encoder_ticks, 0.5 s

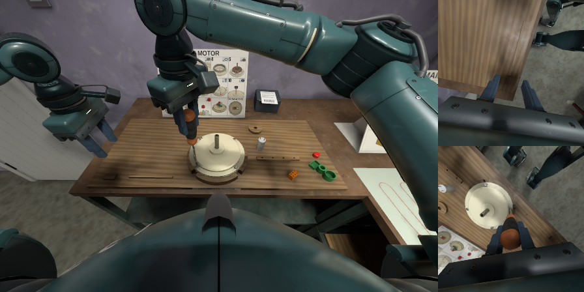R joints 102 2 -79 89 102 -101 -147, 380 72 234, 1 0 -100, -82 57 0, 29. L joints 131 69 -123 121 105 -88 -42, 371 301 173, 1 -1 -100, -100 0 -1, 46. Torso joints 386. Base. Head 0 48. Camera 108 0 462, 67 0 -74, 0 -100 0
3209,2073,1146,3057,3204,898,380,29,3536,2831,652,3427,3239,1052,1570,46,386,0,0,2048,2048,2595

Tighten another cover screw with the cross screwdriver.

3193,2072,1131,3049,3194,913,386,1,3534,2831,651,3425,3238,1054,1569,46,387,0,0,2048,2047,2594
